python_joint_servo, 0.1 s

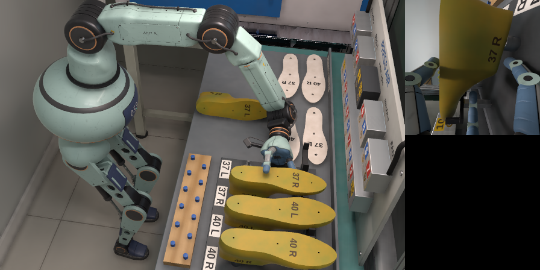R joints 3 70 73 -87 84 -10, 551 -277 93, -3 -99 -11, 35 9 -93, 106, tips 0 -73 146, 62 37 148, -32 20 147. Torso joints 287. Base. Camera 484 -1076 1137, -11 67 -74, 99 17 0
arm.servo_j([0.045, 1.223, 1.266, -1.526, 1.461, -0.175])
arm.gripper.move(0.106)
arm.move_thumb(0.000, -0.073, 0.146)
arm.move_index(0.062, 0.037, 0.148)
arm.move_middle(-0.032, 0.020, 0.147)
torso.move(0.287)
base.move(0.000, 0.000, 0.000)

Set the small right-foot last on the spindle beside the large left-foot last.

arm.servo_j([0.007, 1.128, 1.352, -1.448, 1.411, -0.195])
arm.gripper.move(0.133)
arm.move_thumb(0.000, -0.075, 0.147)
arm.move_index(0.066, 0.039, 0.147)
arm.move_middle(-0.060, 0.035, 0.147)
